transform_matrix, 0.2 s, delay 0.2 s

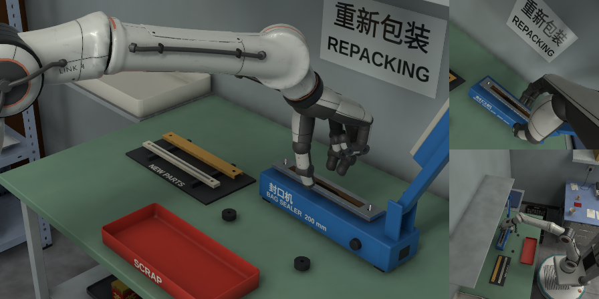R 681 -296 139, 0 -5 -100, 98 -21 1, 54, tips 21 28 177, 34 104 178, 9 104 178, -14 57 93, -30 55 85. Base. Camera -336 -787 791, 72 50 -48, 57 -82 0
matrix: 0.212 0.977 -0.001 0.681 0.976 -0.212 -0.052 -0.296 -0.051 0.010 -0.999 0.139; gripper: 0.054; thumb: 0.021 0.028 0.177; index: 0.034 0.104 0.178; middle: 0.009 0.104 0.178; ring: -0.014 0.057 0.093; little: -0.030 0.055 0.085
base: 0.000 0.000 0.000

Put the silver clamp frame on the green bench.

matrix: 0.258 0.966 0.010 0.728 0.966 -0.258 -0.015 -0.283 -0.012 0.013 -1.000 0.137; thumb: 0.022 0.029 0.177
